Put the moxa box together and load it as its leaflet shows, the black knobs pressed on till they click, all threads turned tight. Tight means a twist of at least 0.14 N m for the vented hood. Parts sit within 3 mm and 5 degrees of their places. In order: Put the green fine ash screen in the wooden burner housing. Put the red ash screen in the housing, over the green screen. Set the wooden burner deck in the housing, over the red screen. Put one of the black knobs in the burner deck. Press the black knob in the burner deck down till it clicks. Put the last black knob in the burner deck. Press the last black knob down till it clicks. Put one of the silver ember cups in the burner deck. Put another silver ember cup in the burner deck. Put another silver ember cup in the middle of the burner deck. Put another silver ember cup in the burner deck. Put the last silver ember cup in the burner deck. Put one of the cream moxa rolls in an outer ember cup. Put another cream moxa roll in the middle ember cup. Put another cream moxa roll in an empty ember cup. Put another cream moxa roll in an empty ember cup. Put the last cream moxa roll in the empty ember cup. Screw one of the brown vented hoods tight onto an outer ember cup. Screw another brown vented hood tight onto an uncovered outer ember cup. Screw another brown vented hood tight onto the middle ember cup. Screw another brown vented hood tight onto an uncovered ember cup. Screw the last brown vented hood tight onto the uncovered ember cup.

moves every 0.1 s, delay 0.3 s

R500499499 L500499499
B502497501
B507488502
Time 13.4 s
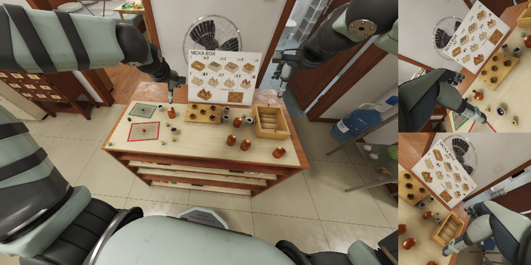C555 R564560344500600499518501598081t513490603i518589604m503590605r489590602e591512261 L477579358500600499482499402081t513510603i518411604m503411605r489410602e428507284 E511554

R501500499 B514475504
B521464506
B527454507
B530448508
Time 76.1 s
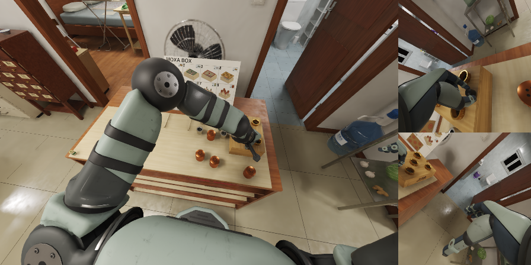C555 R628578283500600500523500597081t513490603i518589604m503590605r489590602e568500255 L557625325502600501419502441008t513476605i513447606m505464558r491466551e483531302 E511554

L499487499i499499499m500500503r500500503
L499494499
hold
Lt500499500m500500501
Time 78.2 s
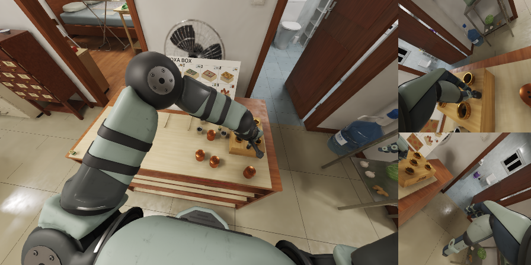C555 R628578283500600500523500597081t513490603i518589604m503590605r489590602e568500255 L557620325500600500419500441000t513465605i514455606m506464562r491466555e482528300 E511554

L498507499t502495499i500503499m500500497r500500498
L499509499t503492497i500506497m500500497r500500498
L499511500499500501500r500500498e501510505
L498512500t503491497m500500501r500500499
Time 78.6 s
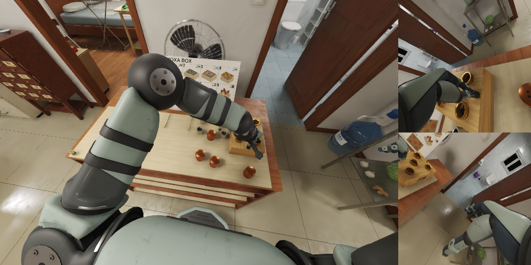C554 R628578283500600500523500597081t513490603i518589604m503590605r489590602e568500256 L557622325500600501419501441000t511463604i516457606m506463559r491466553e483529301 E511554

L498511500i500507498r500500501
L498510500m500500502
L498506500
L498501500m500500501
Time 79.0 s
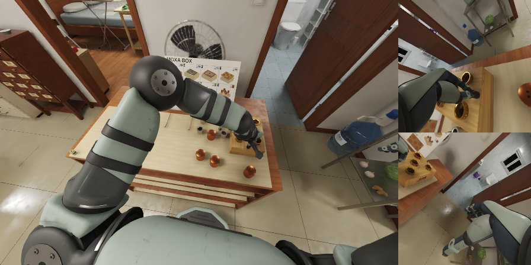C554 R628577283500600500523500597081t513490603i518589604m503590605r489590602e569501256 L558622326500600500419501441000t510464604i515457605m506464557r491466551e483530303 E511554

L498497500
L498493500
L498493499t503494498i501504498r500500501
Lt503493498i501505498m500500501
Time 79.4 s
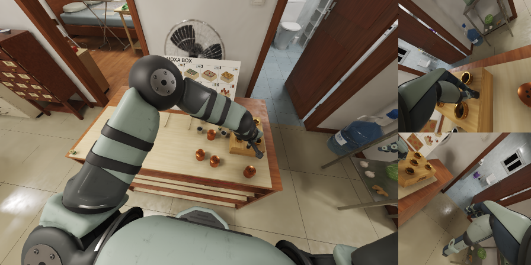C554 R628577283500600500523500597081t513490603i518589604m503590605r489590602e568500256 L557622325499600500419499441000t510465605i514458605m506464559r491466552e482529301 E511554

Lt503491497i501507497
Lt504487496i502511496
Lt503486495i502512495m500500499r500500499
Li502514494
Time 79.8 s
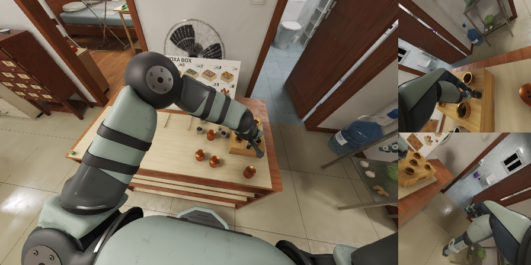C555 R628577283500600500523500597081t513490603i518589604m503590605r489590602e568500255 L557620325500600500419500441000t510464605i514457605m506464560r491466553e482528301 E511554

L499492499t504490496i501511496
L499479499t504502499i500498499m500500501r500500501
L498471499t503516500i499486500m500500503r500501503
L498471498t502519500i498481500m500500503
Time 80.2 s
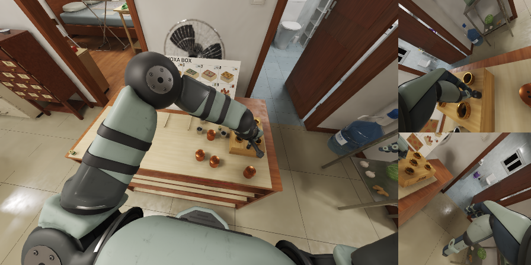C555 R628577283500600500523500597081t513490603i518589604m503590605r489590602e568500255 L557620325499600500419499441000t509462604i516458605m506464559r491466552e481528300 E511554

L499478499t501516500
L500488499i499492500
Li500498500
Lt500501500
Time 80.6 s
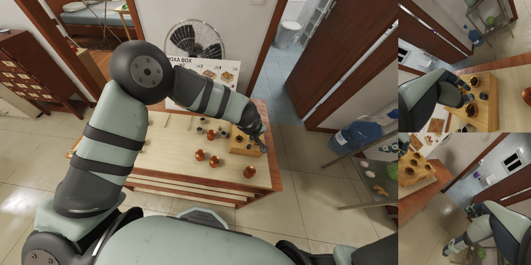C555 R628577283500600500523500597081t513490603i518589604m503590605r489590602e568500255 L557609325500600500419500441012t512477604i514443605m506464562r491467555e478522297 E511554

L498500499t500500501i499501500
hold
Li500501500
B500497500
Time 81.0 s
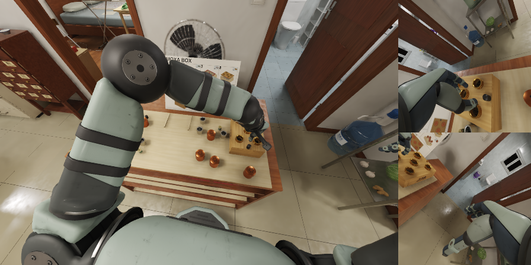C555 R628577283500600500523500597081t513490603i518589604m503590605r489590602e568500255 L557607325499600500419499441019t512483604i513439605m506464562r491467555e478522297 E511554

B500486500
B500472500
B500460500
B500453500
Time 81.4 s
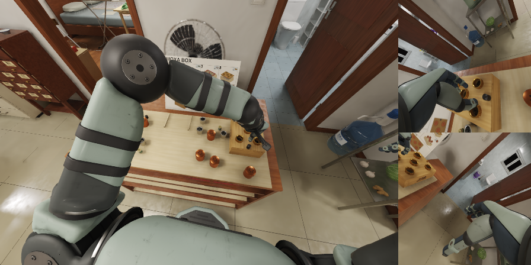C555 R628577283500600500523500597081t513490603i518589604m503590605r489590602e570500255 L557607325500600500419500441018t512482605i513439605m506464562r491467555e480522297 E511554

B500452500
B501458500
B501468500
B500481500
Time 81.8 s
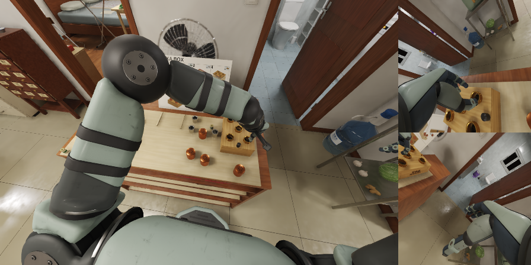C555 R628577283500600500523500597081t513490603i518589604m503590605r489590602e570500255 L557608325499600500419499441018t512482605i513439605m506464562r491467555e481522297 E511554

hold
hold
hold
hold
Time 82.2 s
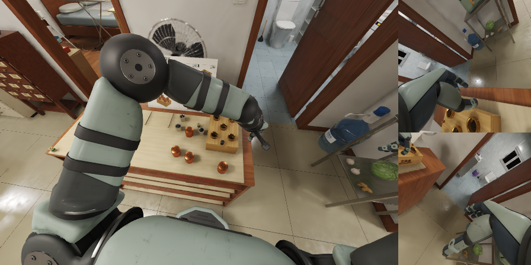C555 R626577283500600500523500597081t513490603i518589604m503590605r489590602e565500255 L556608325499600500419499441018t512482605i513439605m506464562r491467555e476521297 E511554

hold
L502500499
hold
hold
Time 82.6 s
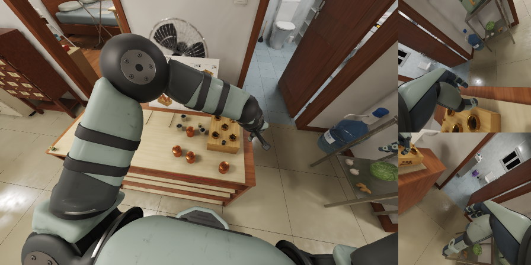C555 R628577283500600500523500597081t513490603i518589604m503590605r489590602e568500255 L557607325500600500419500441018t512482605i513439605m506464562r491467555e479522297 E511554

hold
hold
L488501504500496500500t501498500i500502500
L474503509500491500500t501494499i500505499
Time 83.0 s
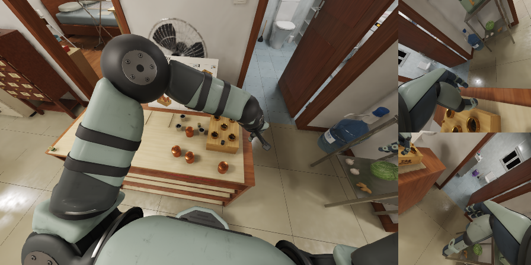C555 R628577283500600500523500597081t513490603i518589604m503590605r489590602e568500255 L557608325499600500419499441018t512482605i513439605m506464562r491467555e478522297 E511554

L459504515500487500500t500498500i499502500
L450505518500484500500
L446506520500483500500i500499500
L447506520500482500500
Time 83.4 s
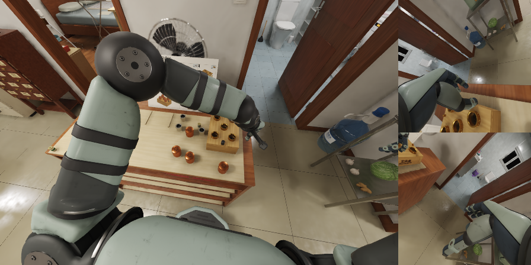C555 R628577283500600500523500597081t513490603i518589604m503590605r489590602e567500255 L550608328499600500424499434014t513479604i513442605m506464562r491467555e472520298 E511554

L447506521500482500500
L447506520500482500500
L446506520500482500500
L446506520500482500500e472503506
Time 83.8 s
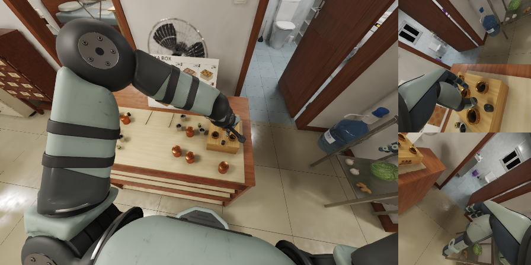C555 R628577283500600500523500597081t513490603i518589604m503590605r489590602e568500255 L529611336499600500443499418015t513480605i513442605m506464562r491467555e462518300 E511554

L446506520500483500500
L446507521501483500500
L447506521501482500500
L447506520500482500500
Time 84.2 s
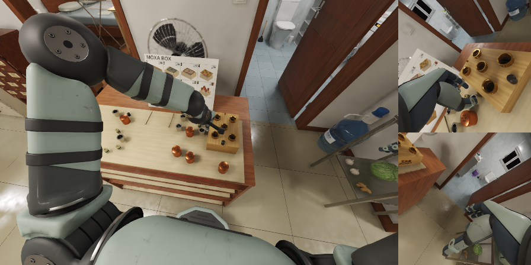C555 R628577283500600500523500597081t513490603i518589604m503590605r489590602e568500255 L507614345500600499466499406015t513480605i513442605m506464562r491467555e449518302 E511554

L447505520500482501500
L447506520500482501500
L447506520500482500500
L447506520500482500500
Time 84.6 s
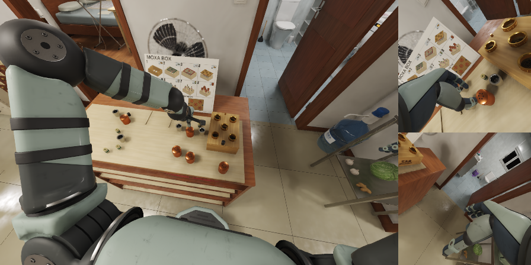C555 R628577283500600500523500597081t513490603i518589604m503590605r489590602e568500255 L485617354500600500491500400015t513480605i513442605m506464562r491467555e440520302 E511554

L447506521500482500500e479512503
L447506520501483500500
L446507520501483500500
L447506520500482500500
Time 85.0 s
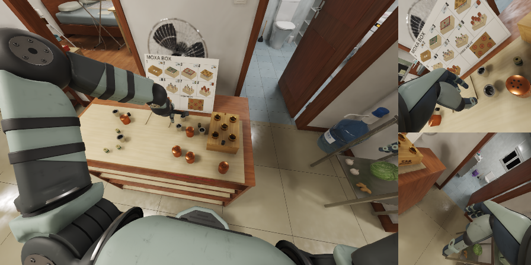C555 R628577283500600500523500597081t513490603i518589604m503590605r489590602e568500255 L463619363500600500517500401015t513480605i513442605m506464562r491467555e431523303 E511554

L448506520500482500500
L448506520500482501500
L447506520500482501500
L447505520501482500500
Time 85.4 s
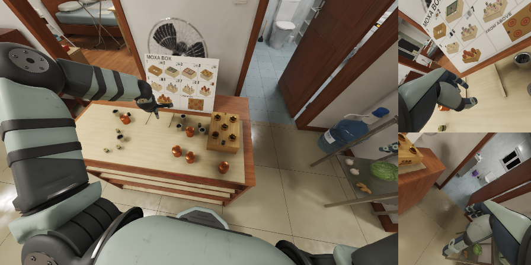C555 R628577283500600500523500597081t513490603i518589604m503590605r489590602e568500255 L442622372500600500542499409015t513480605i513442605m506464562r491467555e425528304 E511554

L448505519501483500500
L448506519501483500500
L448506520500482500500
L450505519500483500500
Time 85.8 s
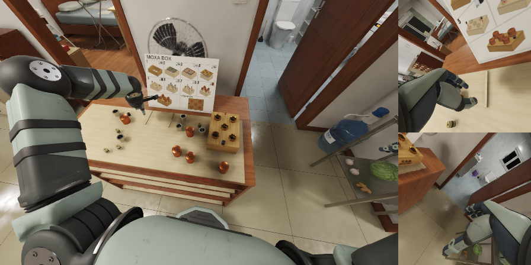C555 R628577283500600500523500597081t513490603i518589604m503590605r489590602e568500255 L417625381500600500566500425015t513480605i513442605m506464562r491467555e423536307 E511554

L463506514501487501500
L476507509501492501500
L489504503
L497500500
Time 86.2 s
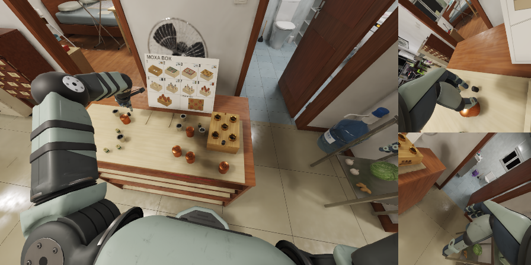C555 R628577283500600500523500597081t513490603i518589604m503590605r489590602e568500255 L399628388500600499580499440015t513480605i513442605m506464562r491467555e425547313 E511554

hold
hold
hold
L500499499500499500500
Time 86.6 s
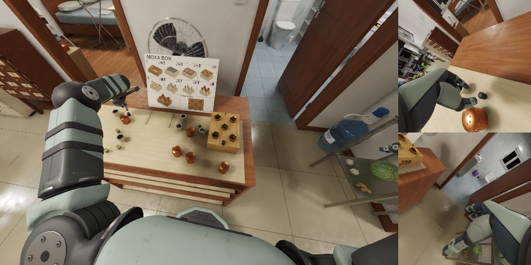C555 R628577282500600500523500597081t513490603i518589604m503590605r489590602e568500255 L394630390500600500583500444015t513480605i513442605m506464562r491467555e426551314 E511554

L500504499
L500511499
L500519499
L500523499
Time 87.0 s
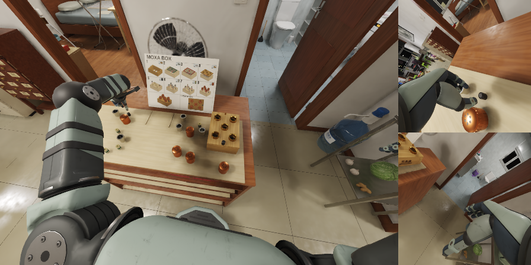C555 R628577283500600500523500597081t513490603i518589604m503590605r489590602e568500255 L394630390500600500583500445015t513480605i513442605m506464562r491467555e426551314 E511554

L500522500
L500518499
L500512499
hold
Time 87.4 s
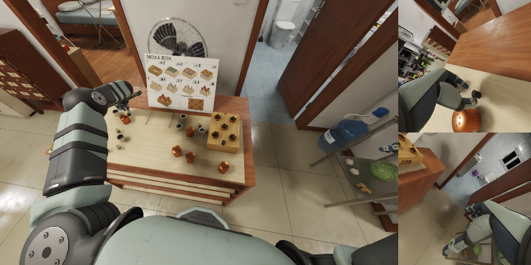C555 R628577283500600500523500597081t513490603i518589604m503590605r489590602e568500255 L394639391500600500583500445015t513480605i513442605m506464562r491467555e427558316 E511554

L500500498
hold
hold
hold
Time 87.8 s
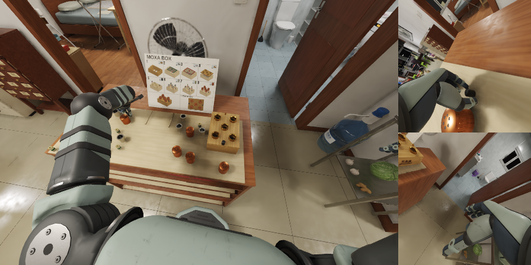C555 R628577282500600500523500597081t513490603i518589604m503590605r489590602e568500255 L394642391500600500583500445015t513480605i513442605m506464562r491467555e427560316 E511554

hold
L501499498
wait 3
Lt500495499i500502500
Lt500493499i500504500
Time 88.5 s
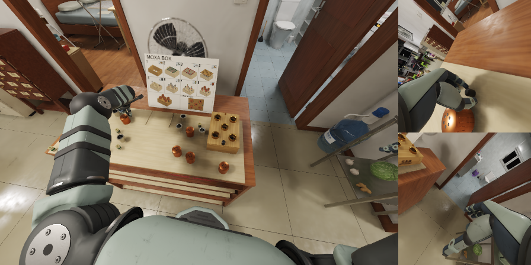C555 R628577282500600500523500597081t513490603i518589604m503590605r489590602e568500255 L394642390500600500583500445015t512480605i513442605m506464562r491467555e427560316 E511554

Lt500494500
L500499499i500504500
Lt500497500i500504500
Lt500495500i500504500
Lt500497499i500502499
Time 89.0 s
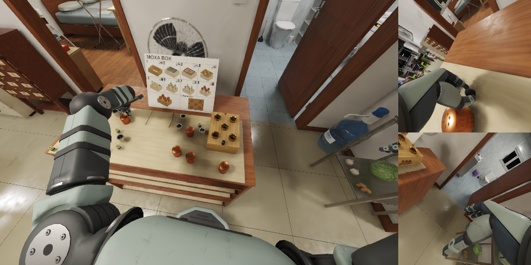C555 R628577282500600500523500597081t513490603i518589604m503590605r489590602e568500255 L394642391500600500583500445007t513474605i513445605m506464562r491467555e427560316 E511554

Lt501496499i501504499m500500498r500499499
L500493498t501494498i501506498r500500498
L500482498m500500497r500500497
L501471498t500495499i500505499
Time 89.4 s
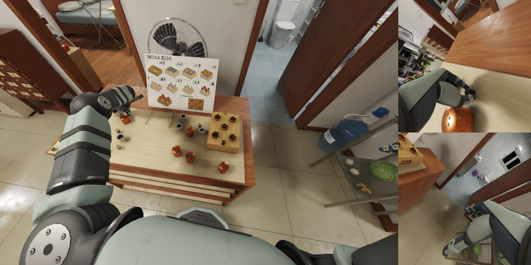C555 R628577283500600500523500597081t513490603i518589604m503590605r489590602e568500255 L394642391500600500583500445005t513473605i513447605m506463562r491466555e427560316 E511554

L503463498
L515466497500504500500m500500498r500499499
L534478496500510500500
L549488494500514500500e503477494
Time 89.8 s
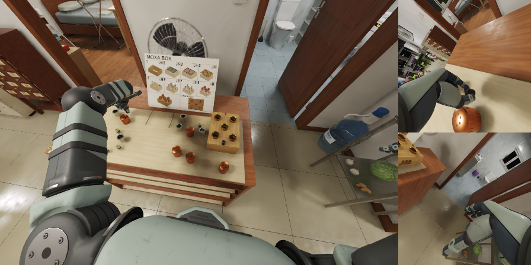C555 R628577282500600500523500597081t513490603i518589604m503590605r489590602e568500255 L395632390500600500583500445005t513473605i513447605m506463559r491466552e427552315 E511554

L554493493500515500500
L555495494500515500500
L556496494500516500500
L555496494500516500500
